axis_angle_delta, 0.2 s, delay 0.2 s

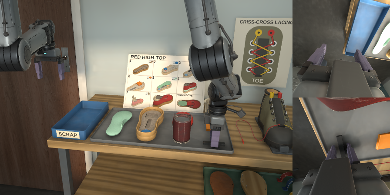R 268 -391 23, 0 0 -100, 100 1 0, 36. L 366 328 225, 0 0 -100, 0 -100 0, 94. Base. Camera -682 -280 548, 92 16 -35, 17 -99 0

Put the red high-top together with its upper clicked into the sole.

right position: 0.0 0.0 0.0; rotation: -0.81 -0.56 0.18 0.1; gripper: 1.1
left position: 0.0 0.0 0.0
base: 0.0 0.0 0.0
